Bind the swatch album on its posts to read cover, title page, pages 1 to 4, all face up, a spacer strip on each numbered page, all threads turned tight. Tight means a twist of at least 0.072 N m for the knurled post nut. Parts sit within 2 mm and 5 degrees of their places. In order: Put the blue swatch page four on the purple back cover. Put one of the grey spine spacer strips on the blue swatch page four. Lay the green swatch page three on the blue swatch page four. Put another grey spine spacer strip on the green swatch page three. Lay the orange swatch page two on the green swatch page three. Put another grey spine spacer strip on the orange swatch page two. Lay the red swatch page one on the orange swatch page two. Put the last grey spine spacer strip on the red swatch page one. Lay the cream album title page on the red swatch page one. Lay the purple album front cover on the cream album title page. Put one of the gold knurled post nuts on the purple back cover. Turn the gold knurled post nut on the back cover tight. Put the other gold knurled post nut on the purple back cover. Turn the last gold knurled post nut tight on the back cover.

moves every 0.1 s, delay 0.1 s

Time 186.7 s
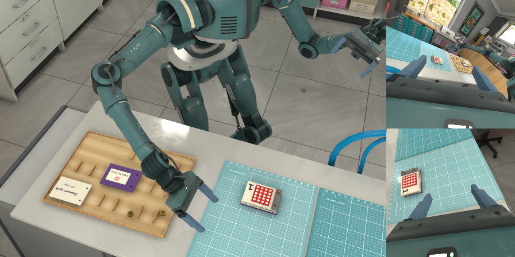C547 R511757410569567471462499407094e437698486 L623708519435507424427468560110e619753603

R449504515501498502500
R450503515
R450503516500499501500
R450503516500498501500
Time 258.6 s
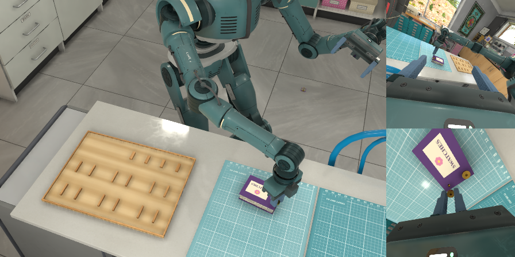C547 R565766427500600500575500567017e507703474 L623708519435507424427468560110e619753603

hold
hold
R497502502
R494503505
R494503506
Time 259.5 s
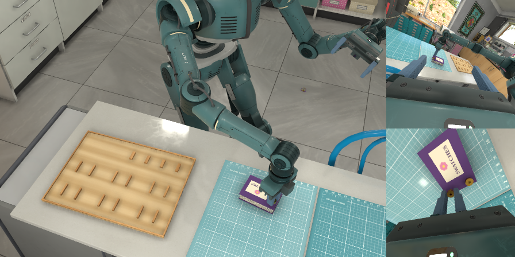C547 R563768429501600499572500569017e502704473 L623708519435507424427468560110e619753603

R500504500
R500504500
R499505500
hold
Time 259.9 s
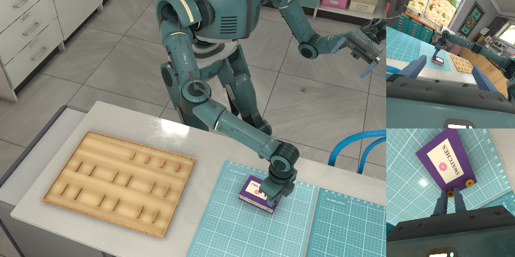C547 R563770429501600499572500569016e502704473 L623708519435507424427468560110e619753603

hold
R500502500500523501492
R500502500500546501500
R500502501500556501500
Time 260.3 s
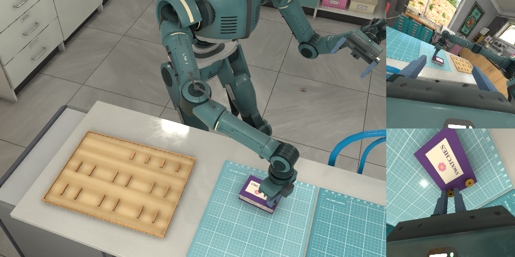C547 R563770429500600499580500560016e502704473 L623708519435507424427468560110e619753603

R500502501500557501500
R500502501500557501500
R501502501499557501500
R501502501499557501500
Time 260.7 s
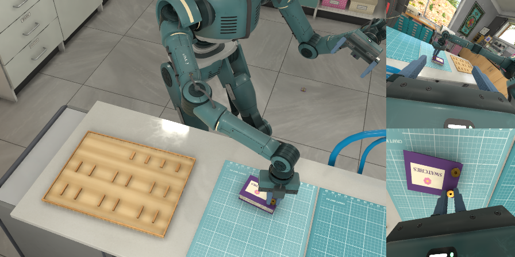C547 R563770429500600500598500483016e502705473 L623708519435507424427468560110e619753603

R501501500500557500500
R501501500500558500500
R501501500499558500500
R501501500499558500500
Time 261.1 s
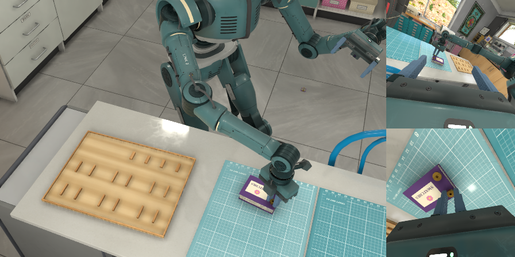C547 R563770429500600500554500416016e503705473 L623708519435507424427468560110e619753603

R501501500500558500500
R501502500500558500500
R501502500499557500500
R501502499499556501500
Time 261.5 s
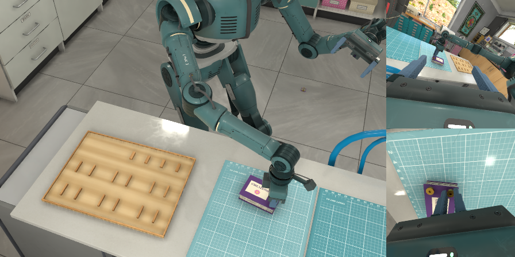C547 R563770429500600500472500404016e503706474 L623708519435507424427468560110e619753603

R501501499500556501500
R500501499499557500500
R500502499499557500500
R499502500499557500500
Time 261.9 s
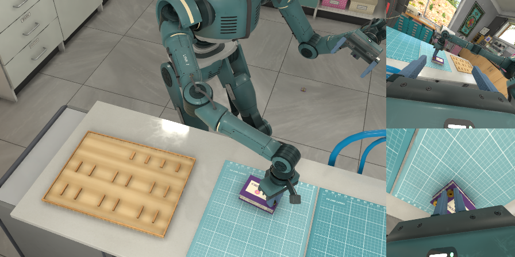C547 R563770429500600500411500455016e503706474 L623708519435507424427468560110e619753603

R499501500500557501500
R499501500500557501500
R499501500500557501500
R499501500499556501500
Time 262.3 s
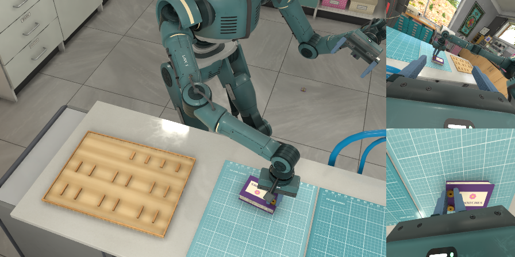C547 R563770429500600500407500537016e503707474 L623708519435507424427468560110e619753603

R499501500499557501500
R499501500500558501500
R499501500500558501500
R499501501500557501500
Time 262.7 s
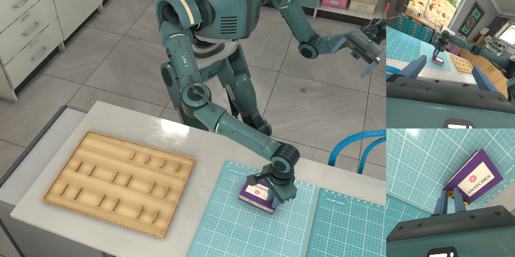C547 R563770429500600499464501593016e503708474 L623708519435507424427468560110e619753603

R499501501500553501500
R499501501500533500500
R499501501500513500500
hold
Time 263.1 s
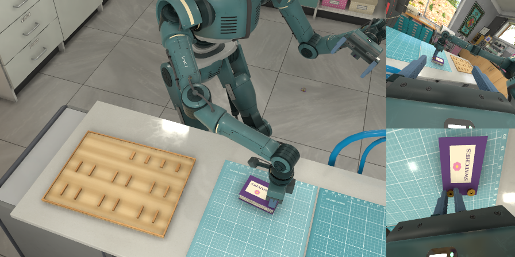C547 R563770429500600500533500595016e502709474 L623708519435507424427468560110e619753603

hold
R499501500500500501510
R499501500500500501508
hold
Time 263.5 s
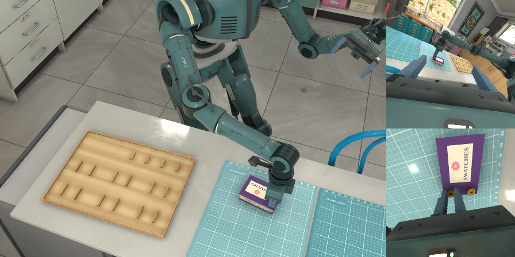C547 R563770429500600499535500594016e502709474 L623708519435507424427468560110e619753603

R499501500500499500500
hold
hold
R501500500500496500500
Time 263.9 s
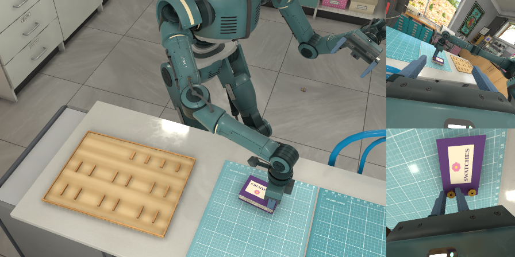C547 R562770429500600500535500594024e502709474 L623708519435507424427468560110e619753603

R501500500500478500500
R501500500500459500500
R500499500501449499500
R500499500501447499500
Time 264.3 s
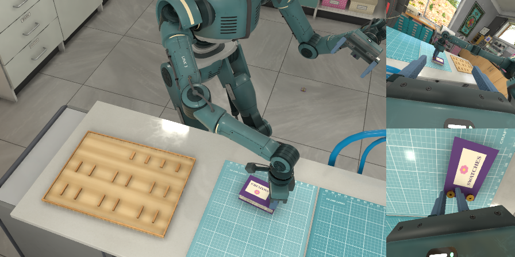C547 R563770429500600499495501600024e502709474 L623708519435507424427468560110e619753603

R500500500500447499500
R500500500500447500500
R500500500500447500500
R501500500501447500500
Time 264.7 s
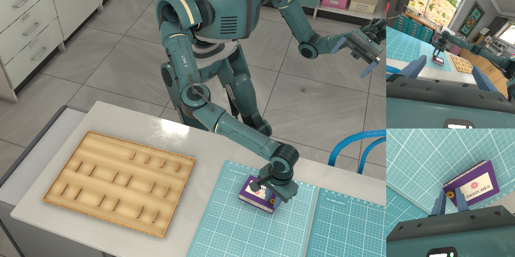C547 R562770429500600499426500567024e502708474 L623708519435507424427468560110e619753603

R500500500501447500500
R500500500500447499500
R500500500500448499500
R500500500501447500500
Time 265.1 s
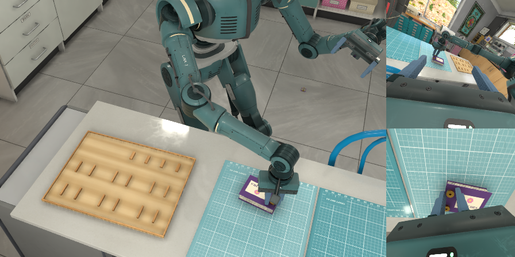C547 R562770429500600499400500496024e502707474 L623708519435507424427468560110e619753603

R500500500501447500500
R500500500501446499500
R500500500500447499500
R500500500500447499500
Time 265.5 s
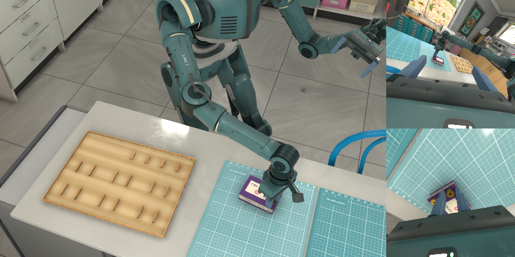C547 R562770429500600500431500427024e502706473 L623708519435507424427468560110e619753603

R500500500500446500500
R500500499501447500500
R501500500501447500500
R500500500500447499500
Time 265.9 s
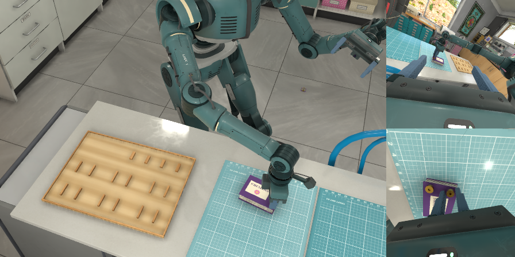C547 R562770429500600500513500401024e503705473 L623708519435507424427468560110e619753603

R500500500500447499500
R500500500501447500500
R500500500501447500500
R500500500500446500500
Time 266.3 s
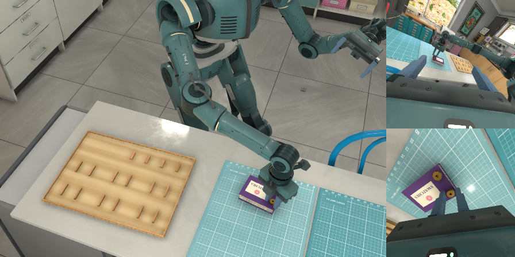C547 R563770429500600500572500430024e502705473 L623708519435507424427468560110e619753603

R500500500500447499500
R500500500501447500500
R500500500501447500500
R500500500500447500500
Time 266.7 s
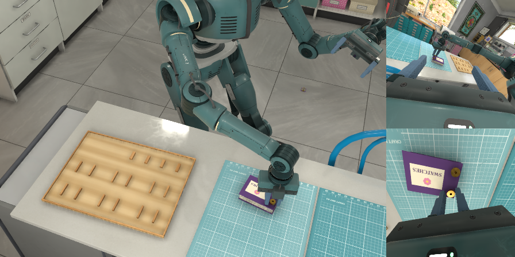C547 R562770429500600500599500511024e502704473 L623708519435507424427468560110e619753603

R500500500500447499500
R500500500501450500500
R500500500501469500500
R500500500500488500500
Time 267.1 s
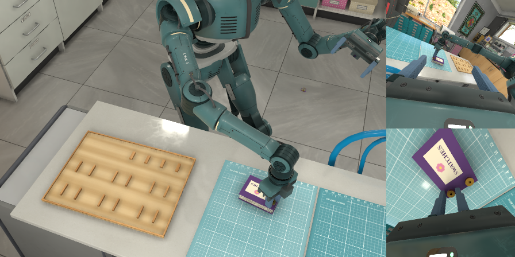C547 R562770429500600500574500567024e502704473 L623708519435507424427468560110e619753603

hold
R500500500500500500485
R500500500500500500500
hold
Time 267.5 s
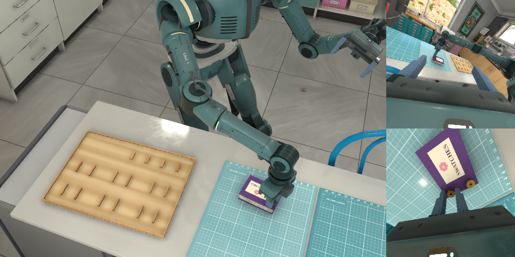C547 R562770429500600500571500570018e502704473 L623708519435507424427468560110e619753603

hold
R500500500500504500500
R500501500500523500500
R500501500499543500500
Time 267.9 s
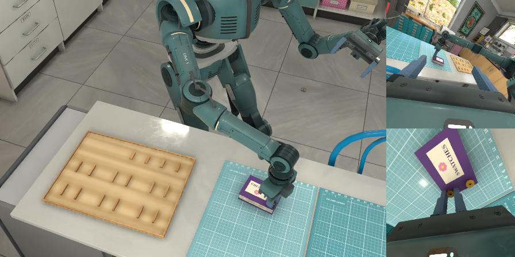C547 R562770429500600500575500566017e502704473 L623708519435507424427468560110e619753603

R500501500499554501500
R500501500500556501500
R500501500500555500500
R500501500499553500500
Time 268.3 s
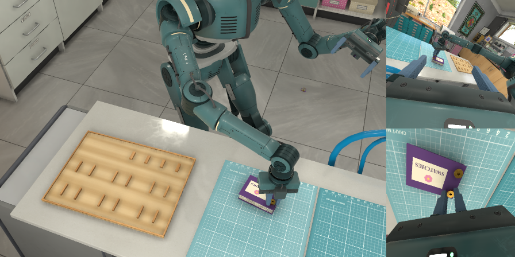C547 R562770429500600500600500495017e502704473 L623708519435507424427468560110e619753603

R500502500499553501500
R500502500500553501500
R500501500500554500500
R500502500500554500500
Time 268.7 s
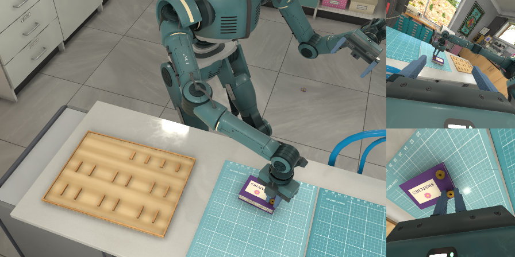C547 R563770429500600499568500427017e503705473 L623708519435507424427468560110e619753603

R500502500500553500500
R500502500499553501500
R500502500499553501500
R500502500500553501500
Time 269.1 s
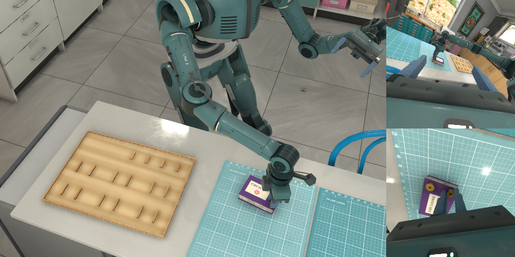C547 R563770429500600499497499400017e503705473 L623708519435507424427468560110e619753603

R500502500500552500500
R499502501499553500500
R499502501499553500500
R500502501500553501500
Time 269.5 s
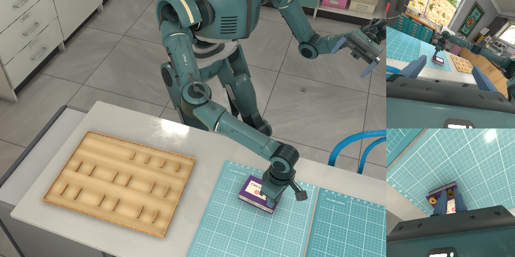C547 R563770429501600499428500431017e502706473 L623708519435507424427468560110e619753603

R500502501500553501500
R500502501500553501500
R500502501500553500500
R500502501500553500500
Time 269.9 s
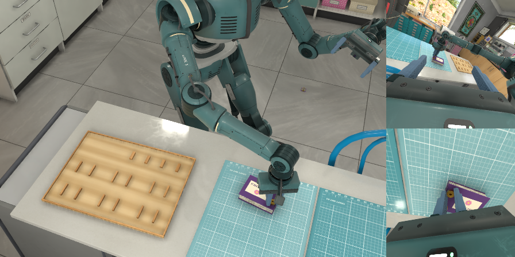C547 R563770429500600499400500501017e502706474 L623708519435507424427468560110e619753603

R500502501500553501500
R500502501500553501500
R500502501500552501500e501506502
R500502501500552500500
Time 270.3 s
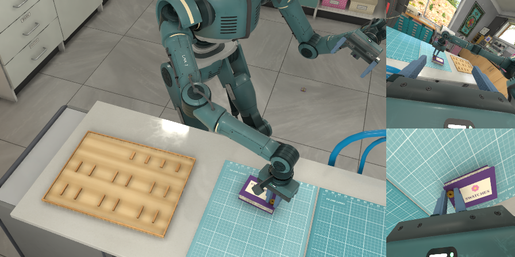C547 R563770429500600499437501577017e502708474 L623708519435507424427468560110e619753603

R500502501500553500500
R500502501500553501500
R500502501500553501500
R500502501500550500500
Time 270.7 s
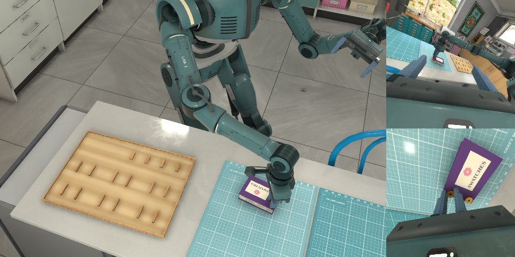C547 R563770429500600499499501600017e502709474 L623708519435507424427468560110e619753602

R500502501500531500500
R500502500500512500500
hold
hold
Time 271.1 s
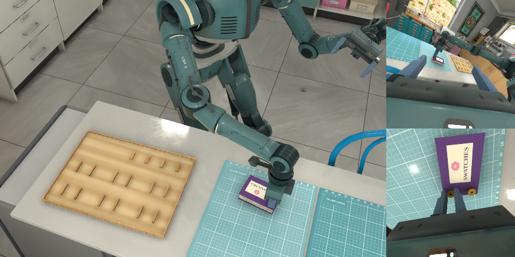C547 R563770429500600499537501593017e502709474 L623708519435507424427469560110e619753602

R500502501500499500510
R500502501500499500507
hold
hold
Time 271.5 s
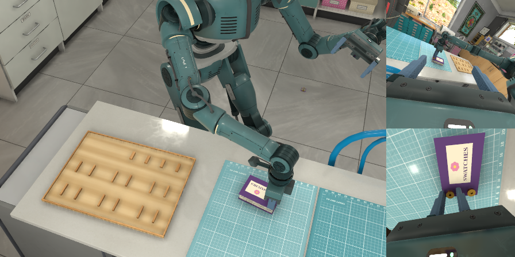C547 R563771429500600499536501593024e502710474 L623708519435507424427468560110e619753602

R500499499500496500500
R500499499501478500500
R500500500501457500500
R500500500500447500500
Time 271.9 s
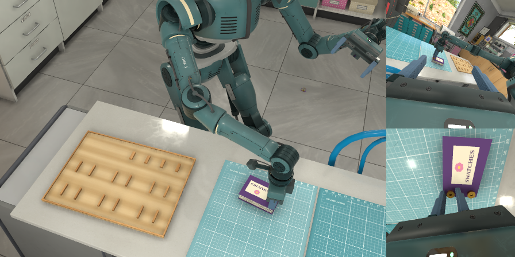C547 R563771429500600500505500600024e503709474 L623708519435507424427468560110e619753602

R500499500500445499500
R500499500501445499500
R500500500501444500500
R500500500500445500500
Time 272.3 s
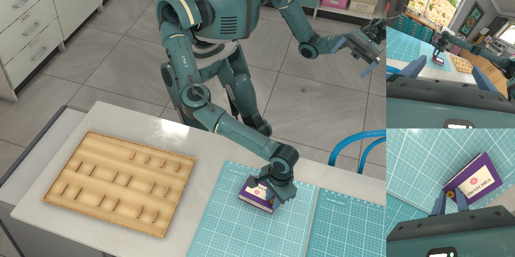C547 R562771429500600500431500572024e503708474 L623708519435507424427468560110e619753602

R500500500500445499500
R500500500501445499500
R500500500501445500500
R501499500500444500500
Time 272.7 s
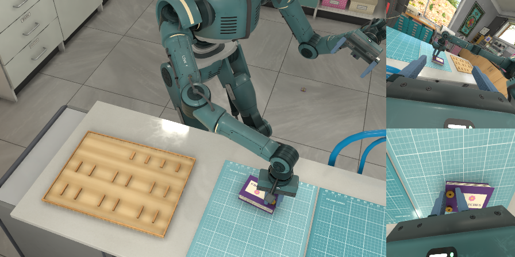C547 R562771429500600500401500511024e502707474 L623708519435507424427468560110e619753602

R500499500500444499500
R500500500501445499500
R500500499501446500500
R501500500500445500500
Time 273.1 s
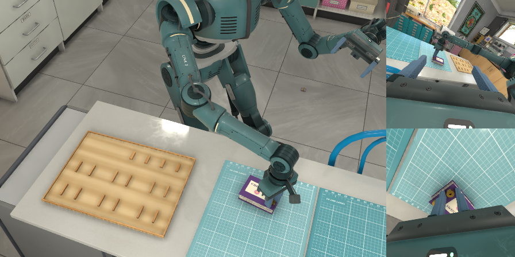C547 R562771429500600500424500435024e502707474 L623708519435507424427468560110e619753602

R500500500500445499500
R499500500501445499500
R500500500501445500500
R501500500500444500500
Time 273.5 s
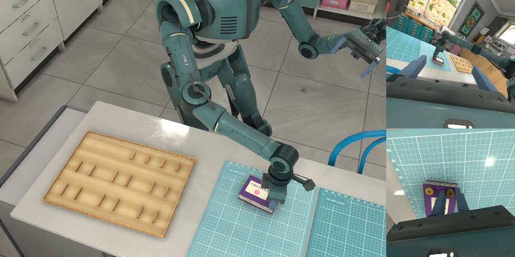C547 R562771429500600500494500400024e502706473 L623708519435507424427468560110e619753602

R500500500500445499500
R499500500501445499500
R500499500501445500500
R501499500500445500500
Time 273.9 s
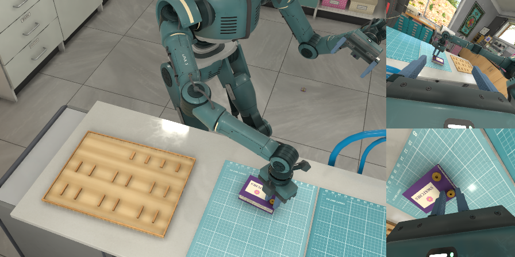C547 R562770429500600500575500434024e502705473 L623708519435507424427468560110e619753602

R500500500500445500500
R499500500501445500500
R500500499501445500500
R500500500501445500500
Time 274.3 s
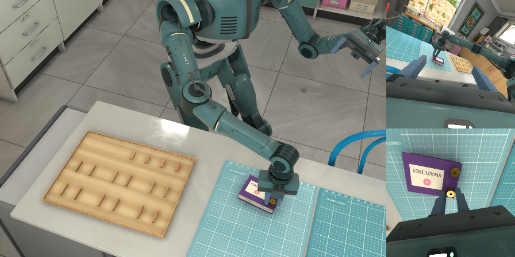C547 R562770429500600500600500499024e502705473 L623708519435507424427468560110e619753602

R500500500500448500500
R500500500500467499500
R500500500500487500500
R500500500500498500500
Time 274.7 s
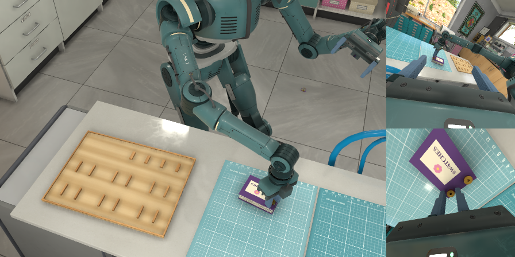C547 R562770429500600499583500555024e502704473 L623708519435507424427468560110e619753602

R500500500500500500485
R500500500
hold
hold
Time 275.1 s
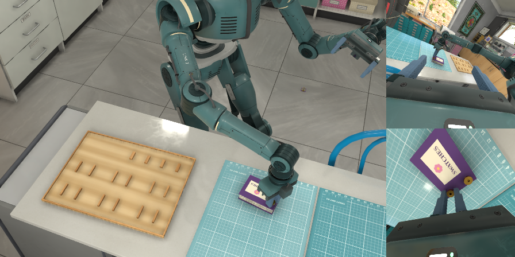C547 R562770429500600499583500556017e502704473 L623708519435507424427468560110e619753602

R500500500500504500500
R500501500500523500500
R500501500500544500500
R500501500500554500500
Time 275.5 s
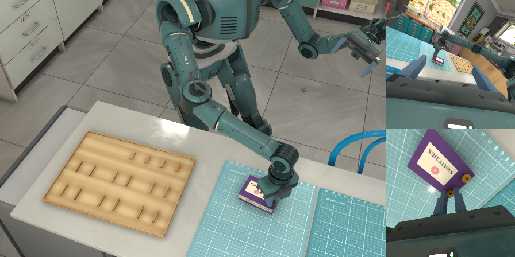C547 R562770429500600499593500536017e502704473 L623708519435507424427468560110e619753602

R500501500500555501500
R500502500500555501500
R500502500499556501500
R500502500499556501500
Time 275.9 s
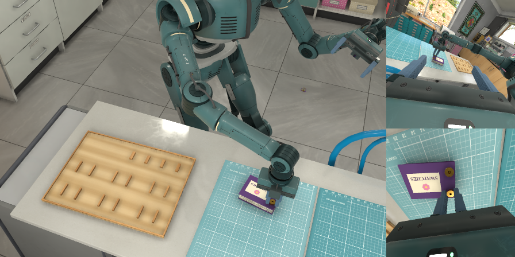C547 R562770429500600500590500457017e503705473 L623708519435507424427468560110e619753602

R500502500499555500500
R500502500499555500500
R500502500500555500500
R500502500500555500500
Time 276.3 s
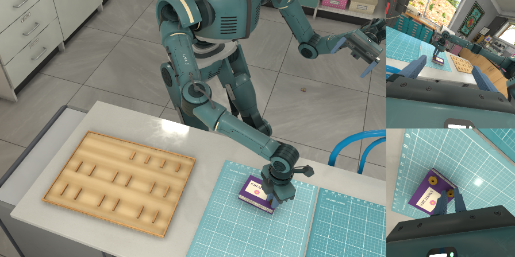C547 R562770429500600500521499402017e502705473 L623708519435507424427468560110e619753603

R500502500500554501500
R500502500500555501500
R500502500499556501500
R500502500499555501500
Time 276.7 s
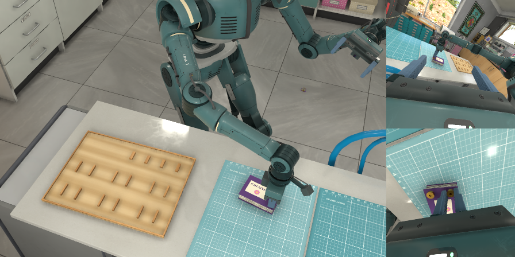C547 R562770429500600500453500412017e503706473 L623708519435507424427468560110e619753602

R500502500499554500500
R500502500499555500500
R500502500499556501500
R500502500500556501500
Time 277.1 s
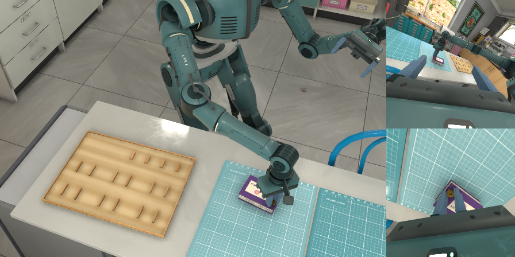C547 R562770429500600499404500473017e502706473 L623708519435507424427468560110e619753602

R500502500500555500500
R500502500500555500500
R500502500500554501500
R500502500500555501500
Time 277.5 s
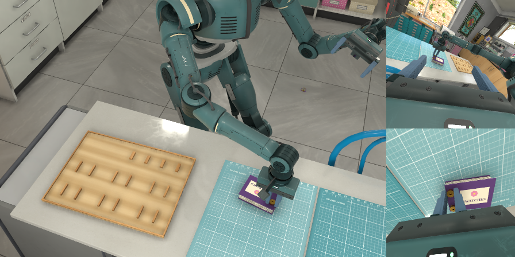C547 R563770429501600500414501551017e502707474 L623708519435507424427469560110e619753602

R500502501499555501500
R500502501499555501500
R499502501500555501500
R499502501500556500500
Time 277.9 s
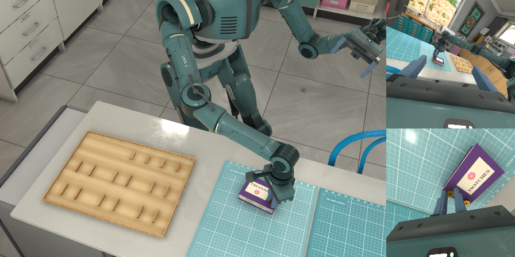C547 R563770429500600499478501597017e502708474 L623708519435507424427468560110e619753602

R500502501500551500500e500506502
R500502501500532500500
R500502501500512501500
hold
